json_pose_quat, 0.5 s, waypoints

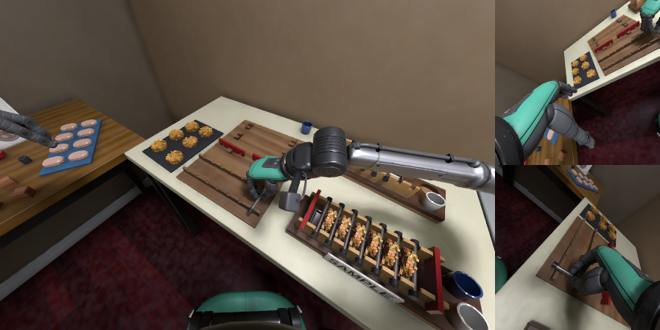R 380 -46 49, 1 -1 -100, 57 82 0, 4, tips 15 36 124, 24 56 126, 7 56 125, -10 41 59, -22 41 53. L 347 395 220, 0 -1 -100, -90 43 0, 96, tips 15 12 123, 21 -106 124, 4 -106 125, -13 -107 122, -28 -104 102. Base. Camera 143 -2 424, 67 -2 -74, -3 -100 0
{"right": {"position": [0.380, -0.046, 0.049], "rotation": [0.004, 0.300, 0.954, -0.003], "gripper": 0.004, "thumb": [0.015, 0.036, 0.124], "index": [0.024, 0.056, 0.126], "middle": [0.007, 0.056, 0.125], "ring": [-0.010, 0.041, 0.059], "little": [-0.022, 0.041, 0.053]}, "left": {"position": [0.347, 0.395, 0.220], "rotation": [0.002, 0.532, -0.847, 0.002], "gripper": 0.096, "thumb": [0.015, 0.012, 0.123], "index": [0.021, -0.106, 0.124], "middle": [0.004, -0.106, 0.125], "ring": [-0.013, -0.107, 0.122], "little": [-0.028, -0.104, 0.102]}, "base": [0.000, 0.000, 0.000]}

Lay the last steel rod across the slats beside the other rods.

{"right": {"position": [0.395, -0.164, 0.116], "rotation": [0.006, 0.316, 0.949, 0.008], "gripper": 0.000, "thumb": [0.016, 0.042, 0.122], "index": [0.023, 0.052, 0.124], "middle": [0.006, 0.053, 0.124], "ring": [-0.011, 0.042, 0.058]}, "left": {"position": [0.346, 0.394, 0.220]}}
